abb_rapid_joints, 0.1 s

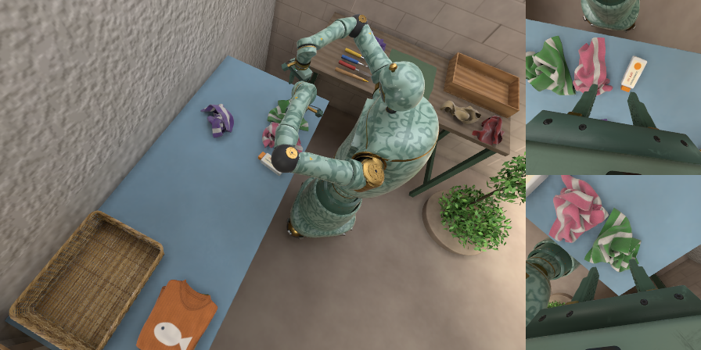R joints 121 38 -103 105 -107 105 -28, 479 -166 241, -1 0 -100, 86 -50 -1, 55. L joints 116 27 -92 115 139 -108 117, 405 72 244, 0 0 -100, 9 100 0, 55. Torso joints 274. Base. Camera 344 782 1148, 8 -43 -90, -91 -41 12
T_ROB_R: MoveAbsJ [121.2,38.3,-103.0,105.2,-106.6,104.5,-28.1], vmax, fine, tool0;
T_ROB_R: g_MoveTo 54.8;
T_ROB_L: MoveAbsJ [115.9,27.4,-92.0,115.1,139.4,-107.8,116.8], vmax, fine, tool0;
T_ROB_L: g_MoveTo 54.6;
Set_torso [274.5];
Set_base [0.0,0.0,0.0];

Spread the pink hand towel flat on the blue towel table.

T_ROB_R: MoveAbsJ [121.3,38.2,-103.0,105.2,-106.6,104.5,-28.1], vmax, fine, tool0;
T_ROB_L: MoveAbsJ [115.9,27.5,-92.0,115.3,139.4,-107.8,116.8], vmax, fine, tool0;
Set_base [-1.7,-13.9,-0.1];
